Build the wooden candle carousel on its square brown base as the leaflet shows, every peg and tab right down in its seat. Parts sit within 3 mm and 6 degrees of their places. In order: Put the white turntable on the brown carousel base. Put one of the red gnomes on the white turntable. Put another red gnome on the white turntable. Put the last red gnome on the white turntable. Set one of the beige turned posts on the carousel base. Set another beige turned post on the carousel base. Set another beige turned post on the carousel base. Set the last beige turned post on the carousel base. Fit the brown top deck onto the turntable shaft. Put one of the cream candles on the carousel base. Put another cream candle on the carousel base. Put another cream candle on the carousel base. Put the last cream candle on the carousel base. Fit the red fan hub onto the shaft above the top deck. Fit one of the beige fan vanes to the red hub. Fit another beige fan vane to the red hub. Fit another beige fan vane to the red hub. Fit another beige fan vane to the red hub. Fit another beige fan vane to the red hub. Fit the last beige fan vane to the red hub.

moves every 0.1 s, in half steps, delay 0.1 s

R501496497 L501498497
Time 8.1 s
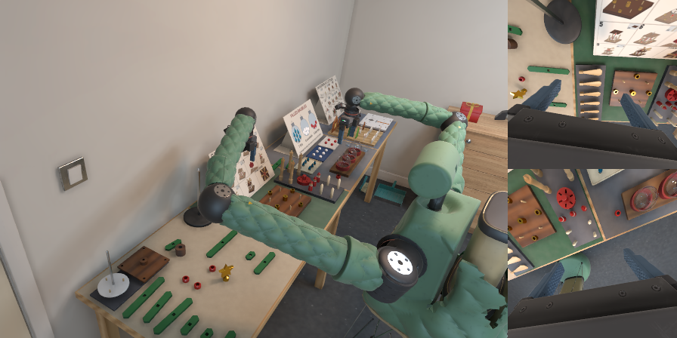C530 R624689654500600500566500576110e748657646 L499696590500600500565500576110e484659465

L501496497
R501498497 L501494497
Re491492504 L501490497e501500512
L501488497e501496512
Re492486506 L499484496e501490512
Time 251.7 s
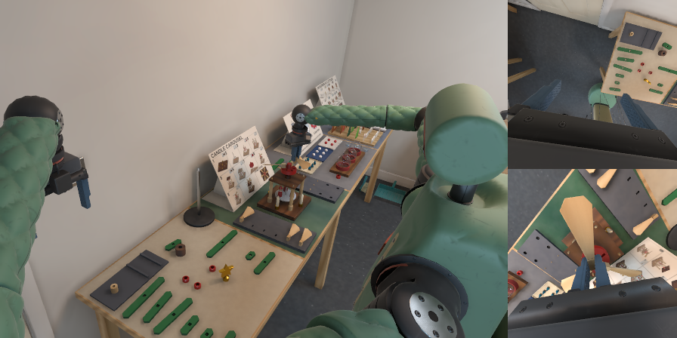C530 R558700611498600496413496451011e677625568 L407624396500600500551500586110e448597279

R502526496
R501508497
hold
R501496497
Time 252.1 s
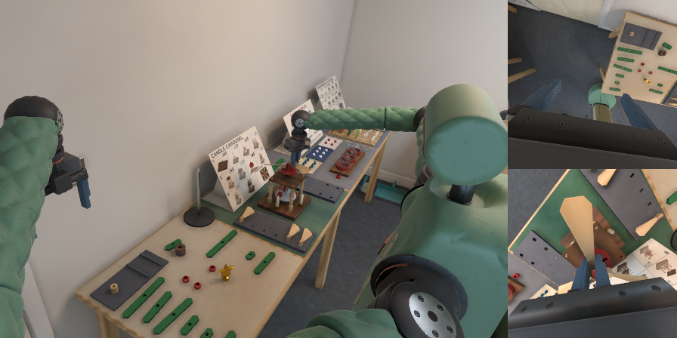C530 R558705611498600496413496451011e676625568 L407624396500600500551500586110e448598279

hold
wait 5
R495498506499502496500
R489504512500504493500
R488510508498504494500
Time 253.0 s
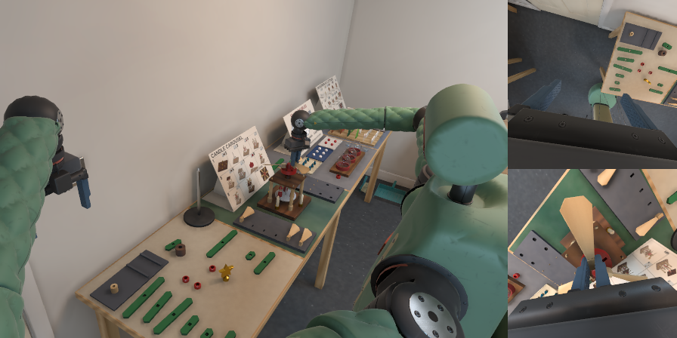C530 R558705612499600496413497451011e675625569 L407624396500600500551500586110e448598279

R495516503
R502514499
R502510496
R502508496
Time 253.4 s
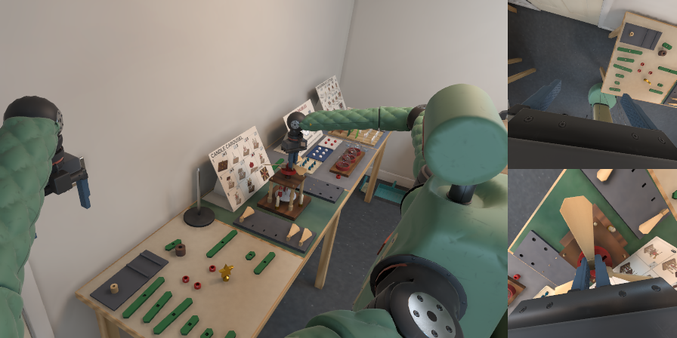C530 R556709614502600495412499453011e671625570 L407624397500600500551500586110e448598279

R501508497
R501512497
R499512496
R501506497
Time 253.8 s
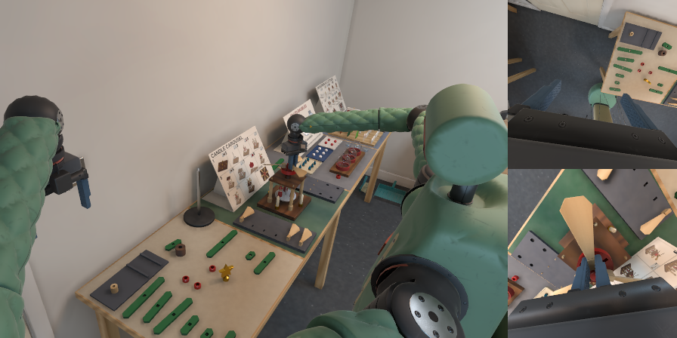C530 R556712614501600495412499453011e670625570 L407624396500600500551500586110e448598279

hold
hold
R502498496502500499510
R502498496502500499505
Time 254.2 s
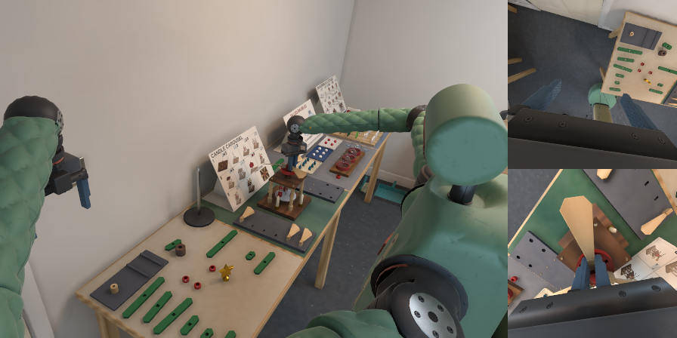C530 R556712614501600496412499453011e670626570 L407624396500600500551500586110e448598279

R501498497500500500500
hold
R501496497
hold
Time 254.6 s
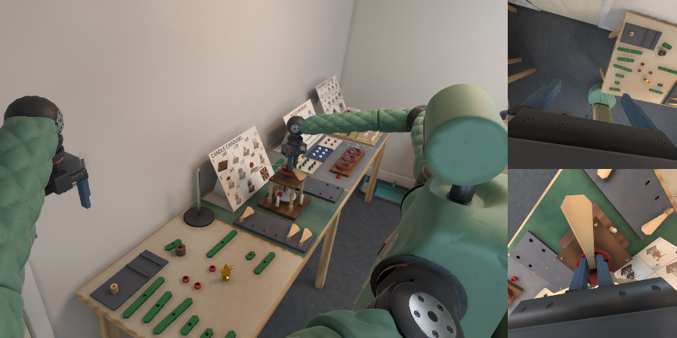C530 R556713614501600496412499453016e670626570 L407624397500600500551500586110e448598279

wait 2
R501492497
R501476497
R501458497
R501446497
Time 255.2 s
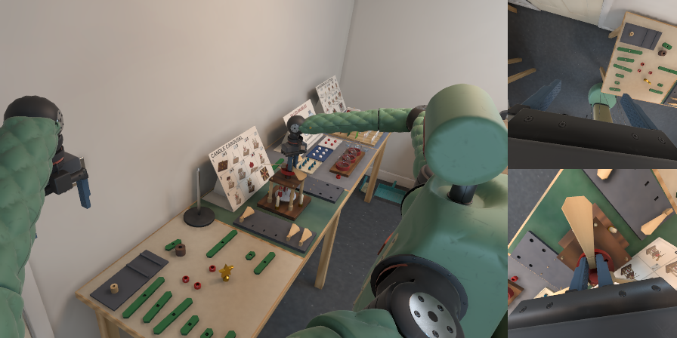C530 R556711613501600496412499453016e671625570 L407624397500600500551500586110e448598279

R499444496500502500510
R489450488500508500500
R475462478500514500500
R458486468500524500500e455490512
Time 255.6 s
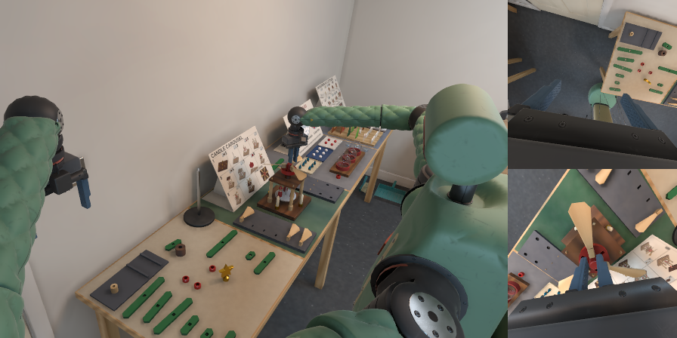C530 R555701613501600496411499455022e672624570 L407624396500600500551500586110e448598279

R446506460500530500500
R435524452500536500500
R433538449499538498500
R429548447500538500500
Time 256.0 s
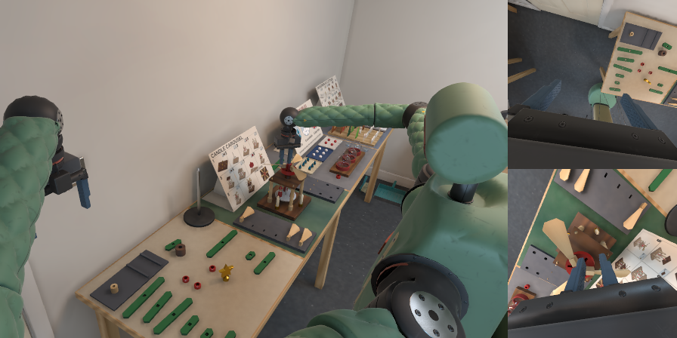C530 R545702606500600496404499474026e665623572 L407624396500600500551500586110e448597279

R425554445500538500500e415506518 Le495502511
R427560444500538500500e409508517
R426558446500538500500e407512513
R427564444500538500500e408520510
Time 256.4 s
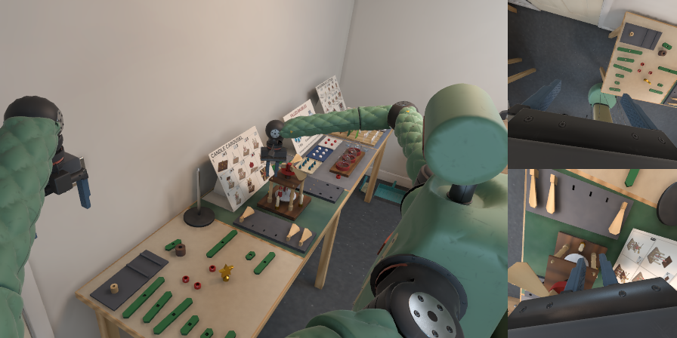C530 R530713595500600495400500500026e651624575 L407624397500600500551500586110e448597279

R426564446501538502500e404520508
R430566448501536502500
R435562452500534500500
R445558455500530500500
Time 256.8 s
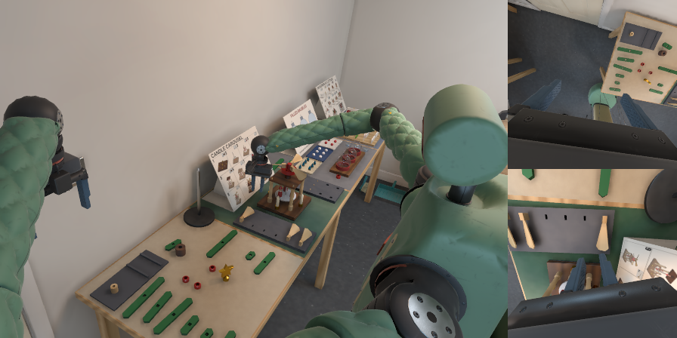C530 R515727585499600496404500527026e635628577 L407624396500600500551500586110e448597279

R453550464501526502500
R462546470499522503500
R470538477500516500500
R483538485500508500500
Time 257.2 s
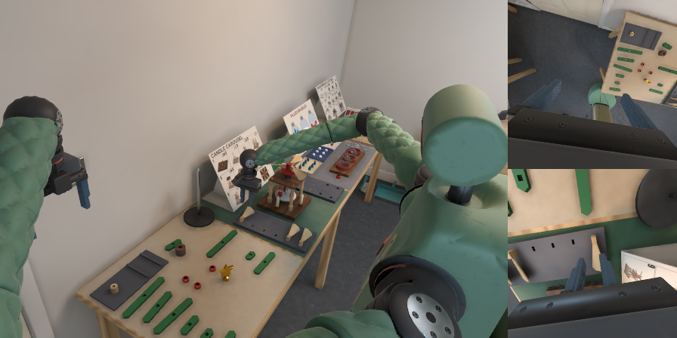C530 R504739577498600496411500545026e622633576 L407624396500600500551500586110e448597279

R493538493
R502532499
R502520499
R502508499
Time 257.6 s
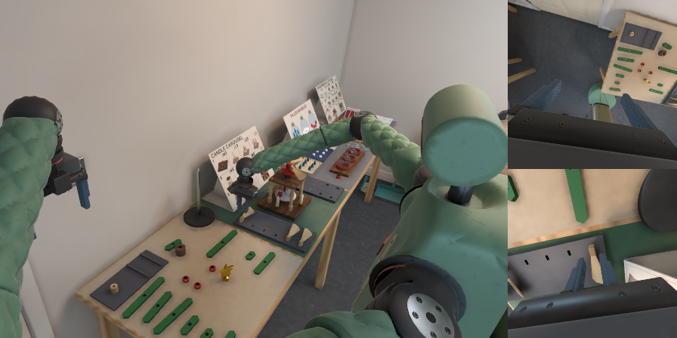C530 R501748575498600496413500549026e617637576 L407624396500600500551500586110e448597279

hold
hold
hold
hold
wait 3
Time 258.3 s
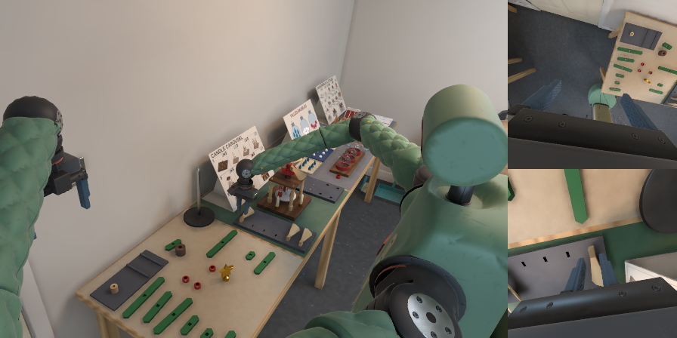C530 R501749575498600496413500549026e617637576 L407624396500600500551500586110e448597279

hold
R504514499e476506497
R504532499
R503538501
R502534499
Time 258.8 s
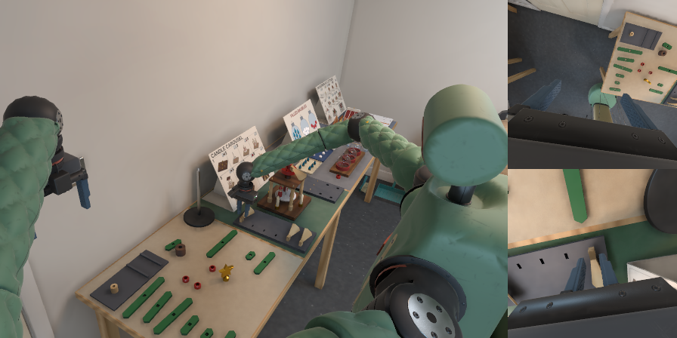C530 R502753576498600496413500548026e616638576 L407624396500600500551500586110e448597279

R502528499
R502520499
R502510499
hold
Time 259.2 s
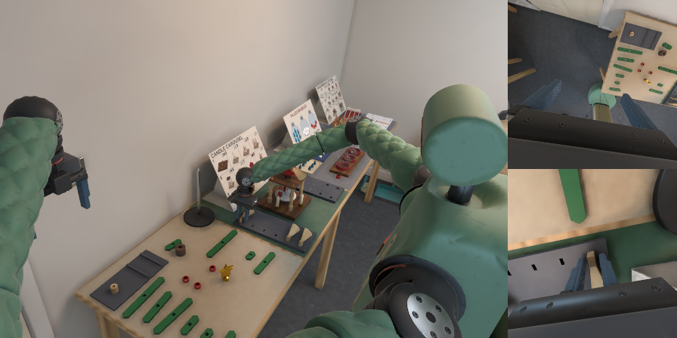C530 R502760576498600496413500549026e614641575 L407624396500600500551500586110e448597279

hold
R502496499500500500474
hold
hold
hold
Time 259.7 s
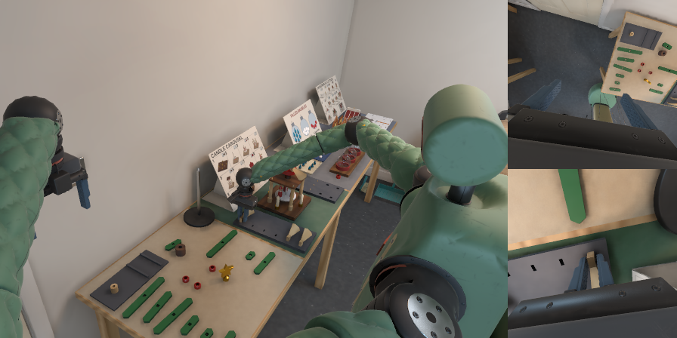C530 R502760576498600496413500549014e614641575 L407624396500600500551500586110e448597279

R502496499
R502494499502500499500
R501492497506500498500
R501488497
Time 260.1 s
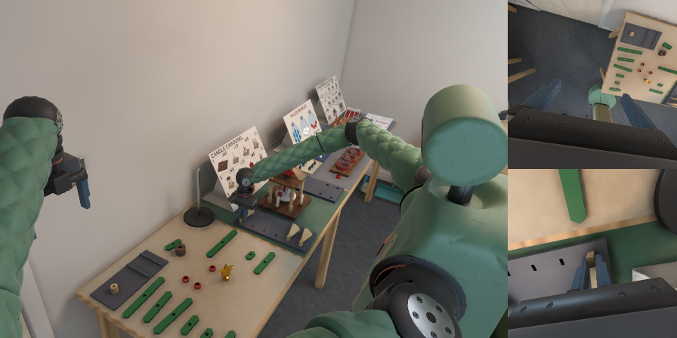C530 R502759576498600496413500549013e614641575 L407624396500600500551500586110e448597279

R501484497
R502480499
R502480499
R502482499
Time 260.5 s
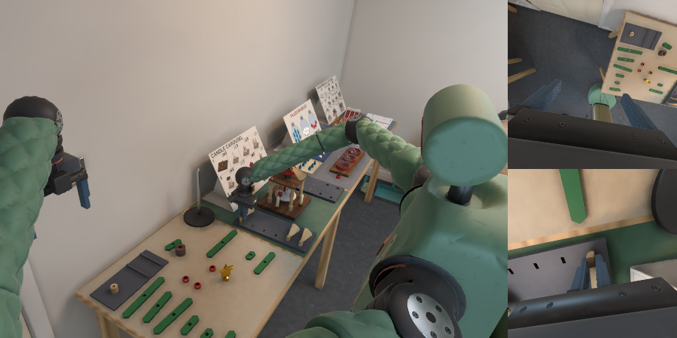C530 R502757575499600498413500548013e614640575 L407624396500600500551500586110e448597279

R502484499
hold
hold
hold
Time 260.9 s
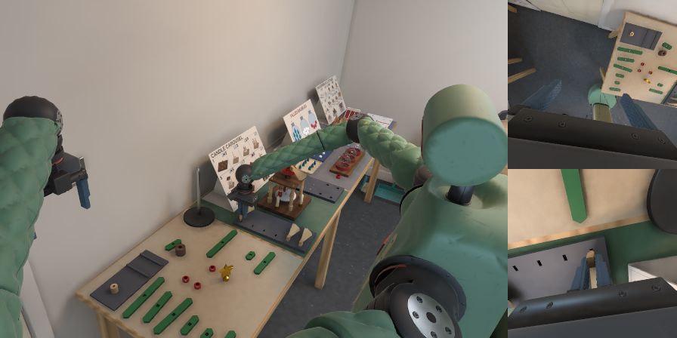C530 R502755576499600498413500549013e615639575 L407624396500600500551500586110e448597279

R502474499
R502448499
R504418502500498500500e502468503
R507402503
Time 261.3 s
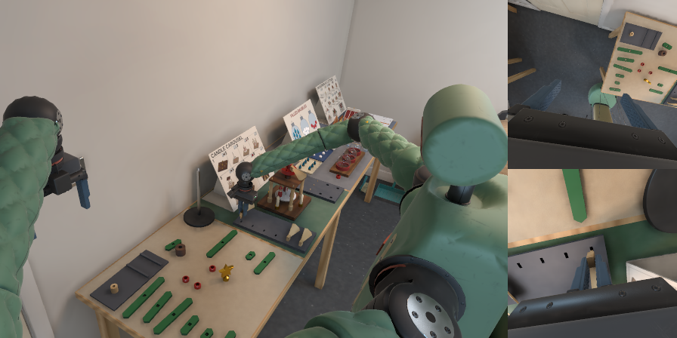C530 R502750576499600498413500549013e617637576 L407624396500600500551500586110e448597279

R510388508499494498500
R519384516499488498500
R526386523500482500500
R534392532500478500500e533468502
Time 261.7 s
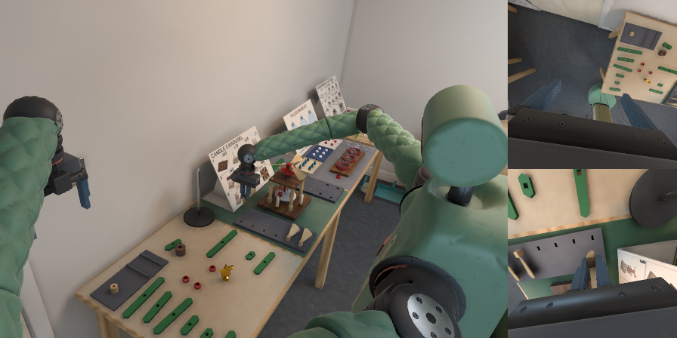C530 R504728578499600498410500544013e624629577 L407624396500600500551500586110e448597279

R540398540499474498500e536470499
R547406547499470498500e533474499
R554420553500466500500e542482498
R558428559500464500500e539488497
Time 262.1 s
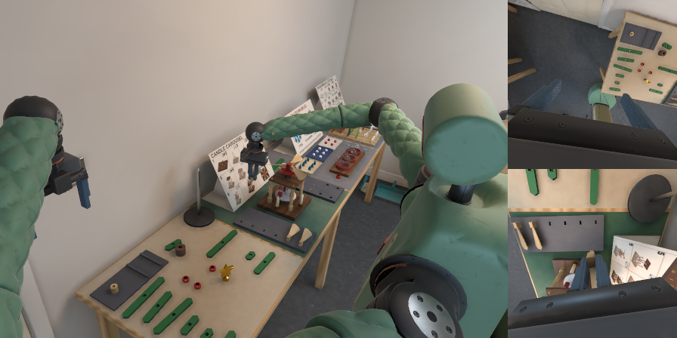C530 R512708586500600497404500527013e635622577 L407624396500600500551500586110e448597279

R563440563499464498500e537492497
R565450567500462500500e534496496
R565460567500460500500e531496496
R567468565500460500500e527500496
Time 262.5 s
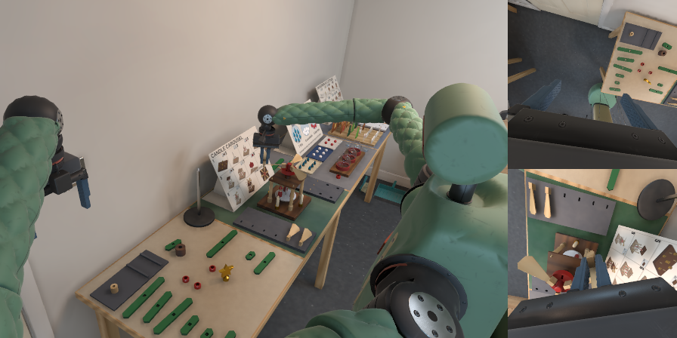C530 R524695599500600497400500501013e648620575 L407624396500600500551500586110e448597279

R564474565500462500500e524498496
R562484562499464498500
R555490555500466500500
R546494546500470500500
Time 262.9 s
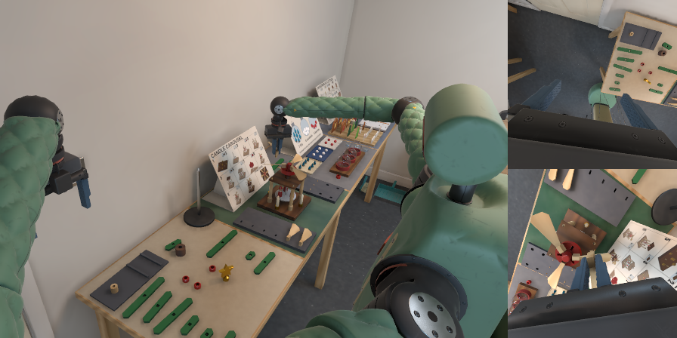C530 R537691613501600496404500473013e656619574 L407624396500600500551500586110e448597279

R539498536502476499500
R531500527502480499500
R525506522500486500500
R517512515500492500500
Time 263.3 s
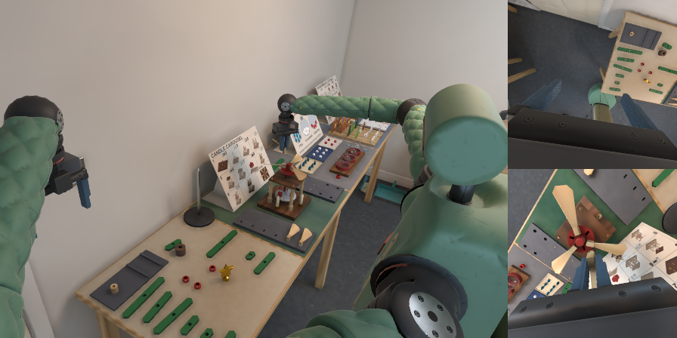C530 R546691622502600496410500456013e661621573 L407624397500600500551500586110e448597279

R510524508
R504532502
R501530497
R499522496
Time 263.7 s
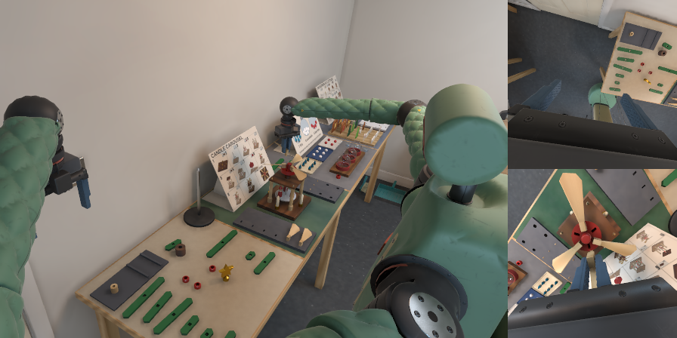C530 R548696624502600496412500453013e661622573 L407624396500600500551500586110e448597279

R502510496
hold
hold
hold
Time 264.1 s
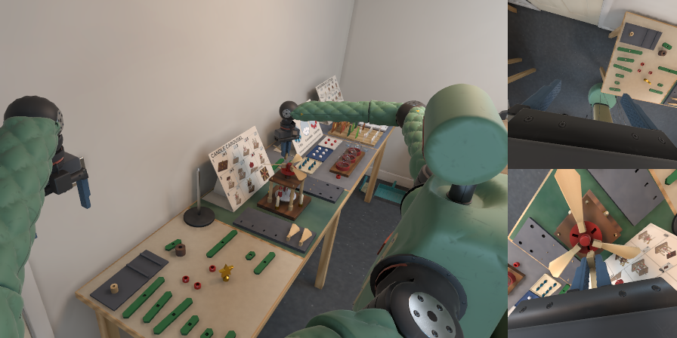C530 R548700624502600496412500453013e661623573 L407624397500600500551500586110e448597279

R501496497
hold
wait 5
R507504500504500499500
R512514504510500498500
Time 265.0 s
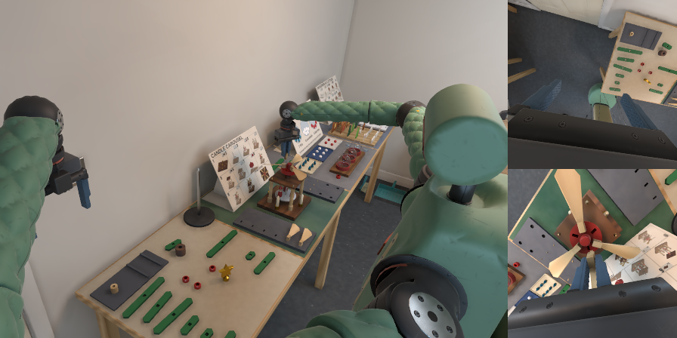C530 R548700624502600496412500453013e661623573 L407624396500600500551500586110e448597279

R513522505
R508524502
R504526499502502499500
R501524497
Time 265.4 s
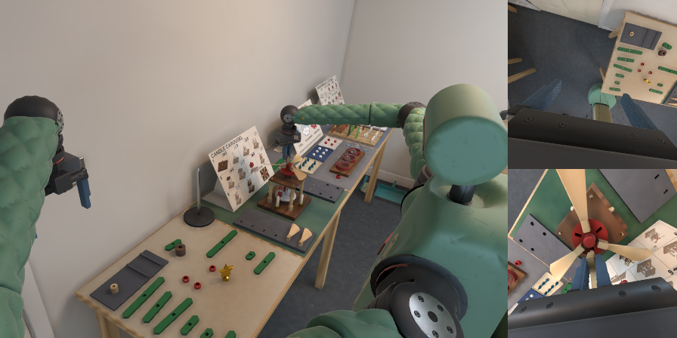C530 R550705625503600501412503453013e662624573 L407624396500600500551500586110e448597279

R499518496
R502512496
R502510496e477498506
R502510496
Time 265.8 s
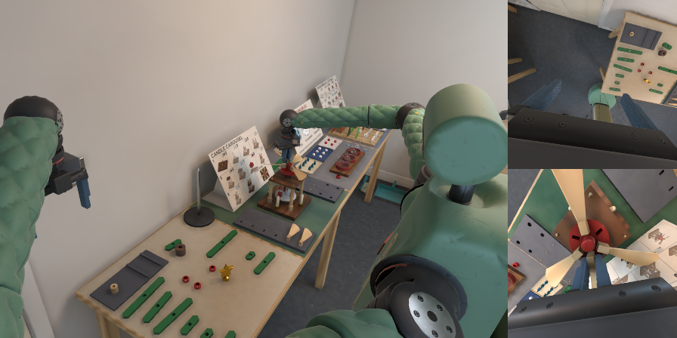C530 R550710625504600501411504454013e661625573 L407624397500600500551500586110e448597279

R501512497
R501514497
R501506497
hold
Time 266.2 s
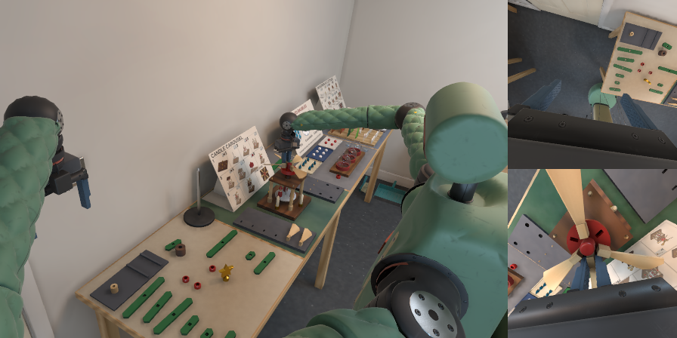C530 R550713625504600501411504454013e660624573 L407624396500600500551500586110e448597279

hold
hold
R502498499500500500510
R501498497500500500504
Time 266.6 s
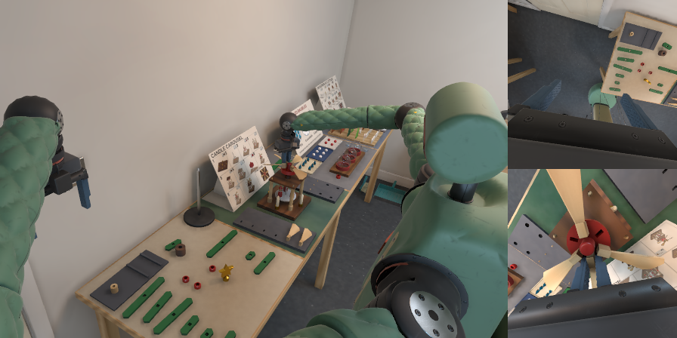C530 R550713625504600501411504454013e660625573 L407624396500600500551500586110e448597279

hold
hold
R502494496
hold
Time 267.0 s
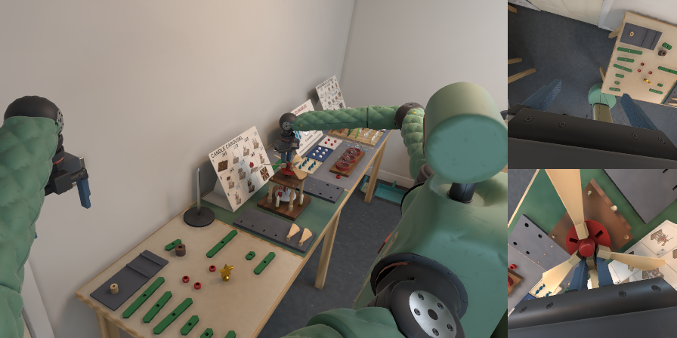C530 R550713625504600501411504454017e660625573 L407624397500600500551500586110e448597279

hold
hold
hold
R501476497
R501454497
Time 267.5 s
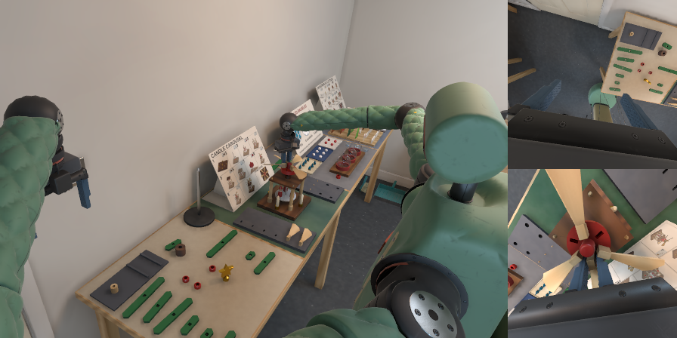C530 R550713625504600501411504454017e660624573 L407624396500600500551500586110e448597279

R501436494
R503436486500502500509
R503442466500512500500
R502456443498522501500
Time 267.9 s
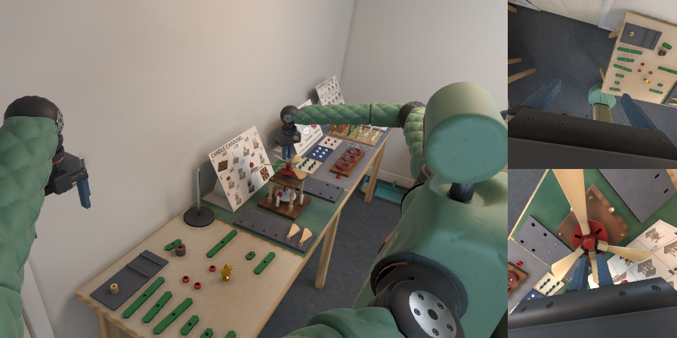C530 R550701624504600501411504455025e664623572 L407624396500600500551500586110e448597279

R504474417498532501500
R505492402497538499500
R504508390497540499500
R505520387497540502500
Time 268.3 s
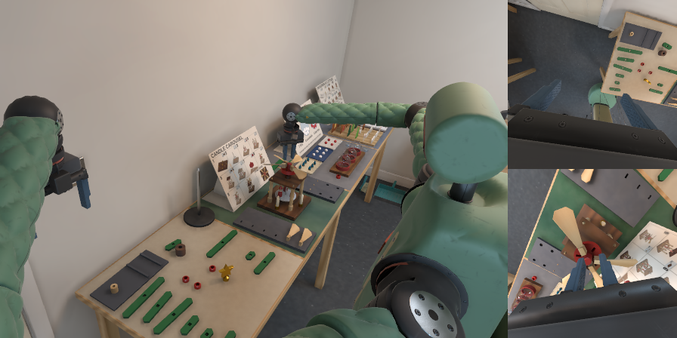C530 R551697609503600500404503474026e669623571 L407624396500600500551500586110e448597279

R504532386497540502500
R505538385497540502500
R504546386498540501500e496504501 Le495502513
R504550390498538501500e491502504
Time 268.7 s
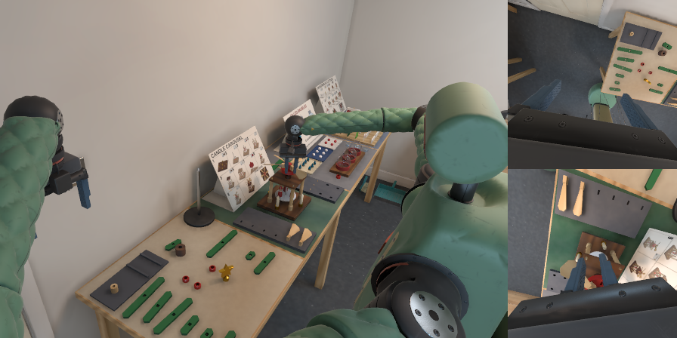C530 R551705584501600497400501506026e675625569 L407624396500600500551500586110e448597279

R502556394497536502500
R504564400497534502500
R504572407498532501500
R504574417498530501500
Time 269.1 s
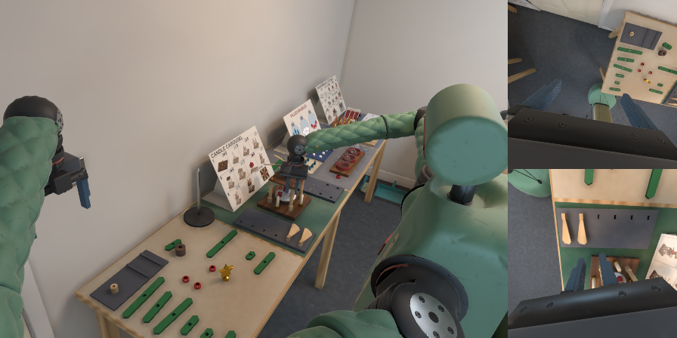C530 R552716565500600496404501528026e674626569 L407624396500600500551500586110e448597279

R502576428498526501500
R503572444499520503500
R503572462499512503500e457510512
R503570473498506501500e457510512
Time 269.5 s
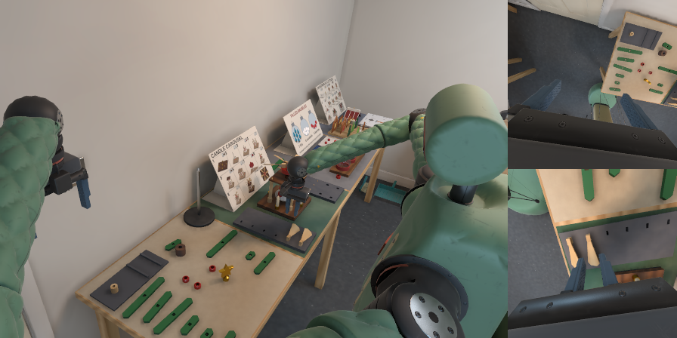C530 R552732551498600496411500546026e670629570 L407624396500600500551500586110e448597279

R501560487
R501550494500502500500
R502536499
R501524497
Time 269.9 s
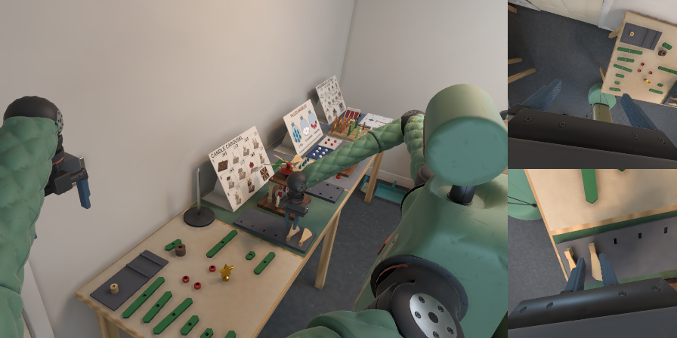C530 R552745548498600496413500549026e664632572 L407624396500600500551500586110e448597279

R502512496
hold
R502496499
hold
